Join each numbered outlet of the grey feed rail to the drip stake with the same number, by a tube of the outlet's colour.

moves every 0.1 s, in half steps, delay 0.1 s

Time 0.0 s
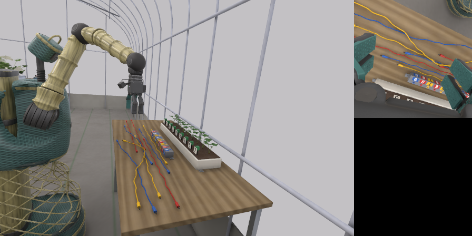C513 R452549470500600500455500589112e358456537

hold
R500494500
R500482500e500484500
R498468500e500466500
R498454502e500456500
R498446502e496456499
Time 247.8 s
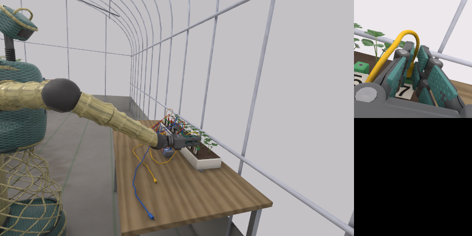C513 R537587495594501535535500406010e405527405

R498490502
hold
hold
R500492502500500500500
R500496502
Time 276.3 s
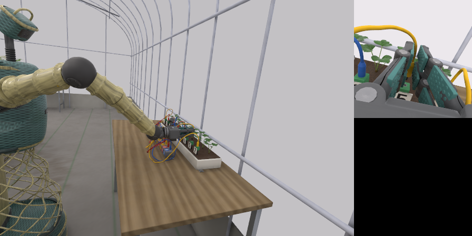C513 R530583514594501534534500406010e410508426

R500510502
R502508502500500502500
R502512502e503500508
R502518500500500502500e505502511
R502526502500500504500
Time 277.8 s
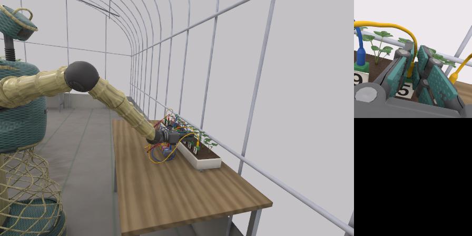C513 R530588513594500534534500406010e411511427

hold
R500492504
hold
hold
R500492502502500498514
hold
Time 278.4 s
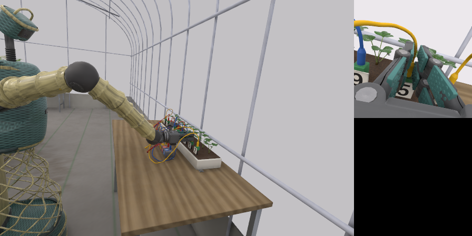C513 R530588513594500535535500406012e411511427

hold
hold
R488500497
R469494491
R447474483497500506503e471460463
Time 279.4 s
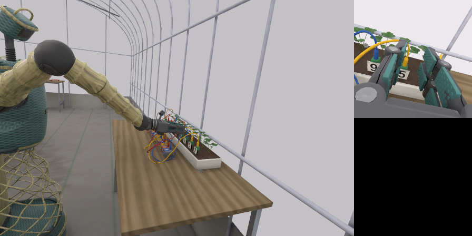C513 R508573503592521533534500406033e393495404

R423464442489498527503e419482406
R427468445491498527500e421480420
R431472443492500525503e424476434
R433474445490500525500e427470449
R435474447490500525500e428464459
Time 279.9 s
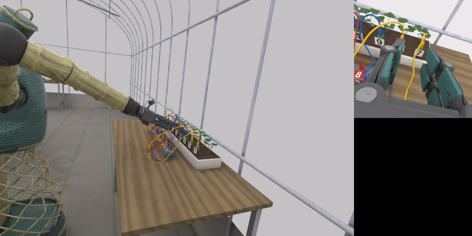C513 R489565487584545531535500406038e373490383

R444476456492500521500e436454476
R457482466494500518500
R476490482
R491496493
hold
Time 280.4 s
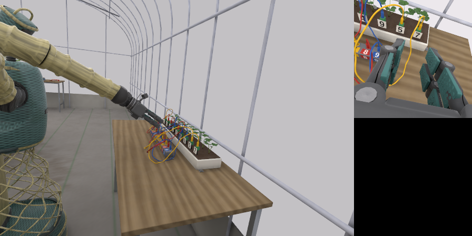C513 R480561480578555529535500406038e362482380

R500500500500500502500
R500498502
hold
hold
hold
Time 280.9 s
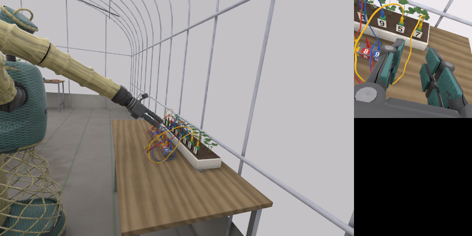C513 R480561479577556529535500406038e362481380

hold
hold
hold
hold
hold
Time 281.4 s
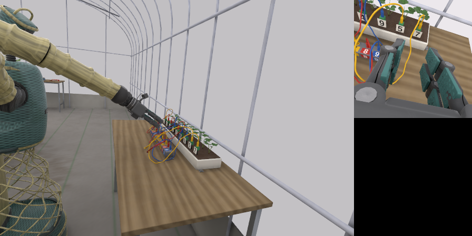C513 R480561479577556529535500406038e362481380

hold
hold
hold
hold
hold
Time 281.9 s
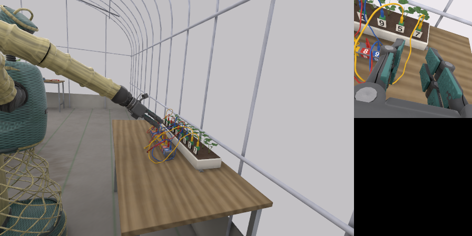C513 R480561479577556529535500406038e362481380

done
